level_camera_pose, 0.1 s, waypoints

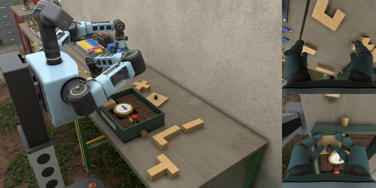R -232 758 1191, 11 99 -2, 80 -8 60, 31, tips 18 -24 131, 19 23 131, -19 21 134, -19 -22 134. L -155 700 1578, 0 100 0, 87 0 -49, 112, tips 19 69 129, 19 -69 129, -19 -69 130, -19 69 129. Base. Camera 1660, -2 53 85, 100 3 0
R442690548511599498580492560031t500500500i500500500m500500500r500500500 L461675645500600500587500451112t500500500i500500500m500500500r500500500 B500500500

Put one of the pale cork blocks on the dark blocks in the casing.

R442682548511599498580492560028t501502500i500499500m500501497r500500498 L461675645499600500587500451112 B499500500
